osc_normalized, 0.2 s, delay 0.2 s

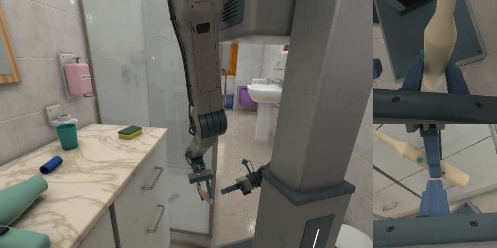R 229 30 622, 18 91 -38, 80 -36 -48, 0. L 249 106 593, -53 -11 -84, 35 87 -34, 29. Camera -406 372 1183, 92 -24 -32, -26 -97 0

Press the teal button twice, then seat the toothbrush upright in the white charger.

[-0.038, -0.181, 0.076, 0.006, -0.009, 0.000, 0.20, -0.043, 0.127, 0.254, 0.007, -0.071, -0.142, 0.65]
